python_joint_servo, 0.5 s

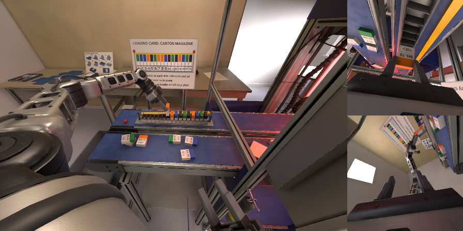R joints 18 45 -84 132 -103 -28 56, 252 43 1054, 47 84 26, -24 40 -88, 57. L joints 73 68 -78 69 119 -66 -66, 528 406 1012, 32 -50 -80, 84 54 0, 43. Torso joints 487. Base. Head 36 38. Camera 110 51 1373, 64 46 -61, 59 -81 0
right.servo_j([0.306, 0.782, -1.459, 2.301, -1.803, -0.496, 0.985])
right.gripper.move(0.057)
left.servo_j([1.281, 1.193, -1.364, 1.202, 2.078, -1.158, -1.145])
left.gripper.move(0.043)
torso.move(0.487)
base.move(0.000, 0.000, 0.000)
head.move(0.628, 0.662)

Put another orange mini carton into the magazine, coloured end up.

left.servo_j([1.179, 1.153, -1.358, 1.146, 2.103, -1.082, -1.225])
left.gripper.move(0.038)
head.move(0.626, 0.662)
